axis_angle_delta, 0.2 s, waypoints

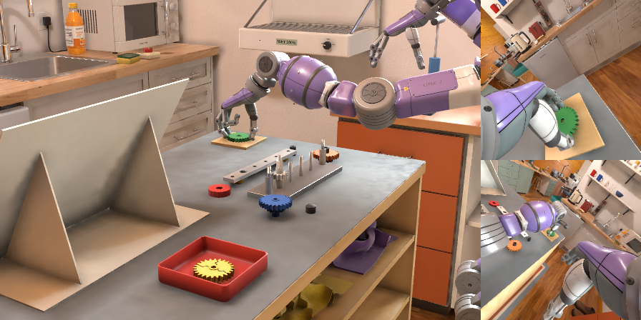R 353 38 215, 0 0 -100, 100 0 0, 96, tips 15 -12 123, 21 106 124, 4 106 125, -13 107 122. L 748 133 23, 0 0 -100, -100 9 0, 58, tips 15 -9 124, 24 -81 126, 6 -82 125, -10 -40 64. Base. Camera 208 1703 489, 31 -90 -31, -95 -32 -1

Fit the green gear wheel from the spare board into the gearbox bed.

right position: 0.0 0.0 0.0
left position: 0.0 0.0 0.3; gripper: 4.2; thumb: 0.1 -1.6 -0.1; index: -0.1 0.9 -0.1; middle: 0.0 0.8 -0.2; ring: 0.0 0.0 -0.3
